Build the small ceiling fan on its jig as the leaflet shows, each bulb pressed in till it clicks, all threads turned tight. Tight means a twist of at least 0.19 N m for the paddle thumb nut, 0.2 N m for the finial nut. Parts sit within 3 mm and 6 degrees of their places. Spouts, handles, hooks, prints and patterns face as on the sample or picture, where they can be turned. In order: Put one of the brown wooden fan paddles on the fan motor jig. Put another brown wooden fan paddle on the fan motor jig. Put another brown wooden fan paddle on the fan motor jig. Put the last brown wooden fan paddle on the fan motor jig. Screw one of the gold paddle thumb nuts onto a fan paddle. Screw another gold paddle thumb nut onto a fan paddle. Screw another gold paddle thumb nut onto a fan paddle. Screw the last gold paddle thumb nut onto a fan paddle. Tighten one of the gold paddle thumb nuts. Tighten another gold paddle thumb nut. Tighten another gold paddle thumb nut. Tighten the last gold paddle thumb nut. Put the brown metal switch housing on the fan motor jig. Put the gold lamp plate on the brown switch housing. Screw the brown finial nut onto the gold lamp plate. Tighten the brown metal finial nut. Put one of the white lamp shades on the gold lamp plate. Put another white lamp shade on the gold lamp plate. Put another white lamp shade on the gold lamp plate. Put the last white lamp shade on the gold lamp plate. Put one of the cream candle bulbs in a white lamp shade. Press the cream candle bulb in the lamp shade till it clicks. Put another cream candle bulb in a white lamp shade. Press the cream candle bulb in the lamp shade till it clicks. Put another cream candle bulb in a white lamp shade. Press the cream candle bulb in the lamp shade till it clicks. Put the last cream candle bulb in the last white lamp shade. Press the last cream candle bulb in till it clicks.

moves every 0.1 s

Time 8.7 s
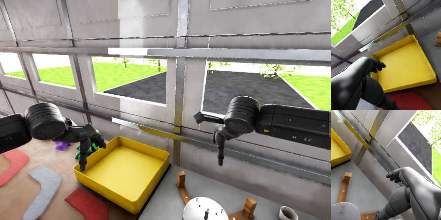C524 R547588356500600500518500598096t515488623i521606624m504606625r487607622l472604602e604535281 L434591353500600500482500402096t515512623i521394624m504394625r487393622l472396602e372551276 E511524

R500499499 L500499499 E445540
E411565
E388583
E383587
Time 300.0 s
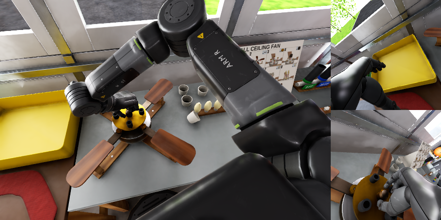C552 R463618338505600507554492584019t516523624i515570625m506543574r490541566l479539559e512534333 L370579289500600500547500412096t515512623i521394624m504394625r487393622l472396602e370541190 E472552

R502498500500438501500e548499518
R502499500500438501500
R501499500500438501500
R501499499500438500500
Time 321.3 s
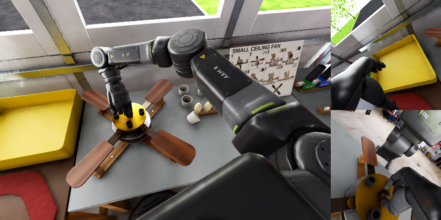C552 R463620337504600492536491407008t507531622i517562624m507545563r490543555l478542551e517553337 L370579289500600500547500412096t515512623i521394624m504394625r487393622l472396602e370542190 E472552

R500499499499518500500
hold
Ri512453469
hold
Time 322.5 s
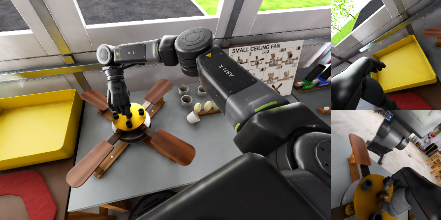C552 R463619337503599490522490403015t511525623i515565624m507544563r490543555l478542550e520553338 L370579289500600500547500412096t515512623i521394624m504394625r487393622l472396602e370542190 E472552

R501499500501494501500t506498501i500505501m500499506r500498506l501498505
R501498500501487501500i500503501m500500506r500499505l501499504
R501496500500477501500t501500501m499500506r500499507l500500505
R500496500500467501500m499500505l500499504
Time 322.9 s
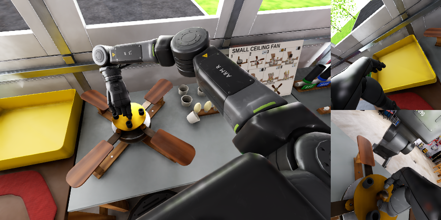C552 R463618337504600492538491408019t516523624i515570625m507544570r490541561l478540555e516553337 L369579289500600500547500412096t515512623i521394624m504394625r487393622l472396602e369542190 E472552

R501497500500460501500t499501500m500500502r500499504l501499504
R501499500501457501500m500500502r500500502
R502499500501457501500i499500500m500500502
R501500499501457500500r500500501l500500501
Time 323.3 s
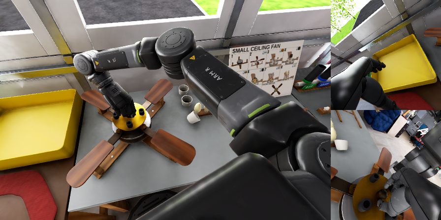C552 R463618337506600495581492442018t515524624i515570625m506543573r490540566l479539559e508551333 L370579289500600500547500412096t515512623i521394624m504394625r487393622l472396602e370542190 E472552

R501501499500458500500
R501502499500467500500
R502501500500482500500
hold
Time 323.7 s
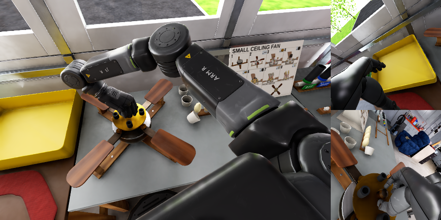C552 R463619337508600498598492483018t515524624i515570625m506543574r490540566l479539560e505548331 L370579289500600500547500412096t515512623i521394624m504394625r487393622l472396602e370542190 E472552

hold
R501499499500500500500
R501499499t499501500i500498500
Rt499504500i500495500
Rt500504500
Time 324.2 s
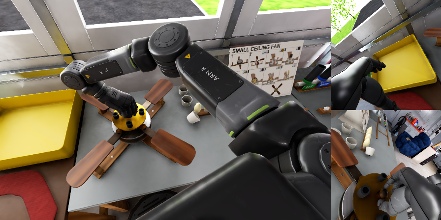C552 R463619337508600498598492483016t515525624i515569625m506543574r490540566l479539560e505548331 L370579289500600500547500412096t515512623i521394624m504394625r487393622l472396602e370542190 E472552

Rt500504500i500494500
Rt500499500i500494500
Rt500499500i500499500
Rt502518495i503482494m500500499r500500499l500500499
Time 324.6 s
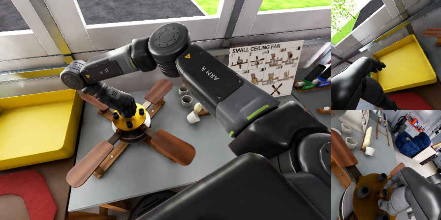C552 R463619337508600498598492483013t515526624i515565626m506543574r490540566l479539560e505548331 L370579289500600500547500412096t515512623i521394624m504394625r487393622l472396602e370542190 E472552

Rt505538484i508464481m500500497r500500497l501500497
Rt508551471i511453467
R501499500500504500500t508549471m500500497r500500497l501501497
R501499500500509499500t508549471i511453467m500500497r500500497l501500497
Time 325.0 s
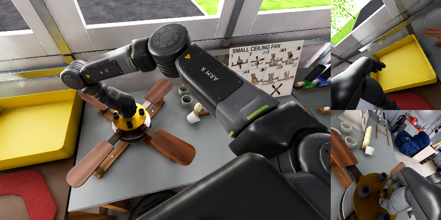C552 R463619337508600498598492480008t513531623i516564625m506543571r490540563l479540556e505549331 L370579289500600500547500412096t515512623i521394624m504394625r487393622l472396602e370542190 E472552

R502498499500517499500t509547472m500500497r500500497e499503499
R503498499500523500500m500500497r500500497l500500498
R503498499500528500500
R503498498500528500500t513546473m500500497r500501497l500500498
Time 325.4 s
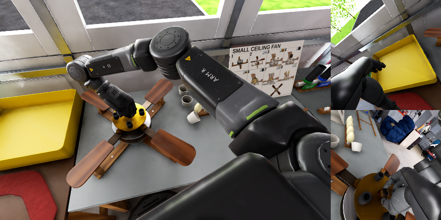C552 R463619337508600496587491452007t509532622i516564624m506543567r490540560l479540554e506550331 L370579289500600500547500412096t515512623i521394624m504394625r487393622l472396602e370542190 E472552

R502498498500520500500
Rt515545473m500500497l500501498
Rm500501498r499501498
hold
R504497500
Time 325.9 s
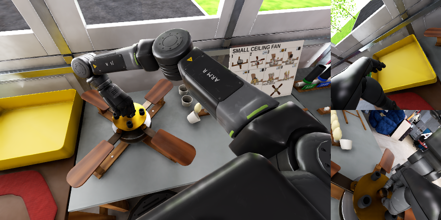C552 R463620337507600495581492442006t508534622i516563624m506544564r490542556l478541551e507552332 L370579289500600500547500412096t515512623i521394624m504394625r487393622l472396602e370542190 E472552

Rt517544473i511452468m500501499r500502499l500501499
hold
R502499499500500500500
hold
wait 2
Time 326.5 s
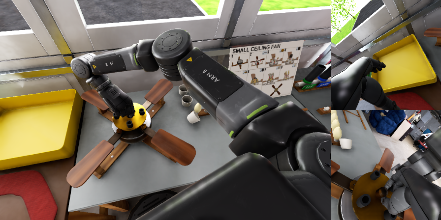C552 R462620336506600494581492442005t511534622i515563624m506545563r490543556l478542551e507552332 L370579289500600500547500412096t515512623i521394624m504394625r487393622l472396602e370542190 E472552

Rt515543474i511454471
R505498502t508522491i504475490
R506497502t500499500i500499500
Ri500501500
R504497502t501500500i500502500
